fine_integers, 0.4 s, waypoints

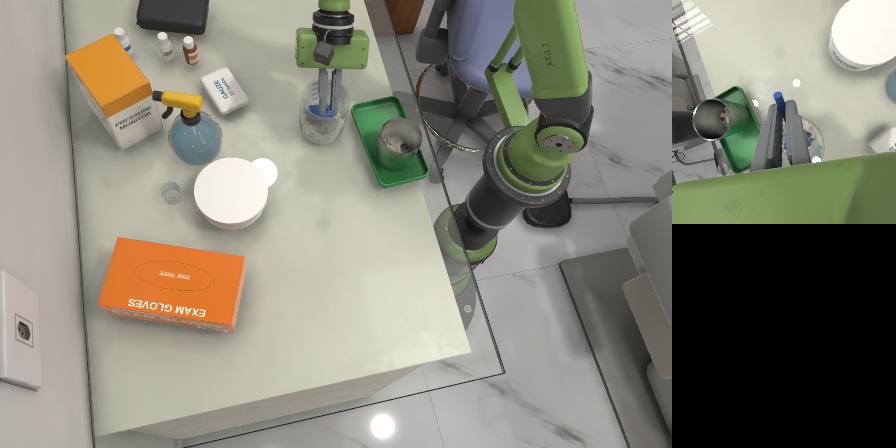R 381 -100 115, 10 57 -82, 99 -17 0, 7. Camera 575 398 927, -19 -35 -92, -97 22 11
38127,-9962,11470,-20458,-17212,-6475,726

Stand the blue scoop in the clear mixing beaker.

38111,-9915,10251,-21008,-17665,-5711,4042
